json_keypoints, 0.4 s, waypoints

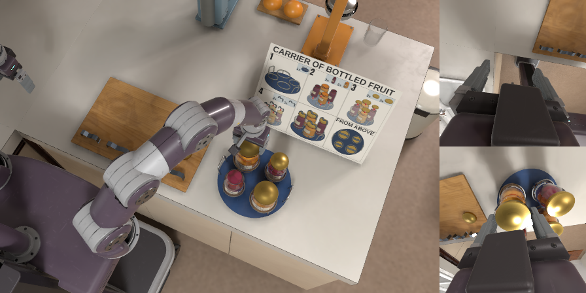R 478 -390 1066, -1 0 -100, -2 -100 0, 74. L 332 304 1183, 0 0 -100, 0 -100 0, 94. Base. Camera -11 -515 2330, 33 15 -93, 41 -91 0
{"right": {"points": [479.6, -389.9, 1185.7, 479.2, -342.8, 1065.7, 477.6, -437.2, 1065.8]}, "left": {"points": [332.7, 303.8, 1303.2, 332.5, 246.8, 1183.2, 332.5, 360.8, 1183.2]}, "base": [0.0, 0.0, 0.000]}

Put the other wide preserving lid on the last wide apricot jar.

{"right": {"points": [479.7, -389.0, 1152.0, 479.4, -347.0, 1031.9, 478.7, -431.4, 1032.0]}, "left": {"points": [332.9, 303.7, 1303.1, 332.7, 246.6, 1183.2, 332.7, 360.6, 1183.1]}, "base": [0.1, 0.5, 0.000]}
